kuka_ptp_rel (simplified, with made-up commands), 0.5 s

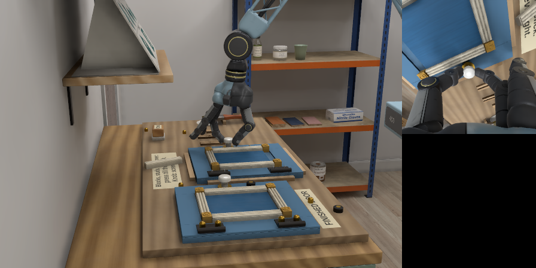R joints 4 27 -3 117 2 30 11, 655 -71 71, 10 -2 -99, 94 -33 10, 21, tips 0 -23 175, 30 102 174, 0 21 177, -30 94 176. Torso joints 528. Base. Camera 743 1292 507, 0 -95 -30, -100 1 -1

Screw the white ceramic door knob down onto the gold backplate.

PTP_REL {A1 -10.89, A2 1.71, A3 -11.69, A4 -1.42, A5 4.81, A6 2.77, A7 31.74}
GRIP(5.3)
SET_thumb({thumb_x 0.0, thumb_y -1.4, thumb_z 2.0})
